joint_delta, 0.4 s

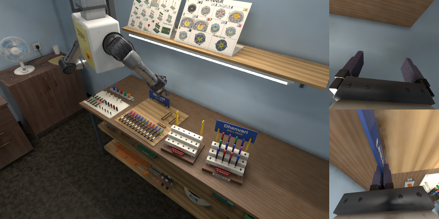R joints 36 1 -76 52 47 -60 -55, 437 47 92, -5 17 -98, -96 -28 0, 3. L joints -42 17 19 133 12 -50 18, 271 409 305, 69 19 -70, -27 96 0, 94. Torso joints 656. Base. Camera -344 -1259 1171, 42 65 -63, 84 -55 -1

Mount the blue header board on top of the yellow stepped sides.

R506533502584493456537497 B500500500
